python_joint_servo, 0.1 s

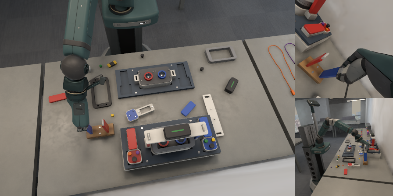R joints 17 34 81 24 -23, 714 -200 158, 3 -25 -97, 100 2 3, 9, tips 16 28 124, 17 59 126, 7 44 67. Torso joints 487. Base. Camera 918 -6 826, -38 8 -92, 15 99 3
arm.servo_j([0.298, 0.601, 1.412, 0.416, -0.399])
arm.gripper.move(0.009)
arm.move_thumb(0.016, 0.028, 0.124)
arm.move_index(0.017, 0.059, 0.126)
arm.move_middle(0.007, 0.044, 0.067)
torso.move(0.487)
base.move(0.000, 0.000, 0.000)

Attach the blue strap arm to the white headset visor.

arm.servo_j([0.282, 0.500, 1.511, 0.418, -0.400])
arm.gripper.move(0.000)
arm.move_thumb(0.017, 0.048, 0.118)
arm.move_index(0.020, 0.039, 0.118)
arm.move_middle(0.007, 0.044, 0.064)
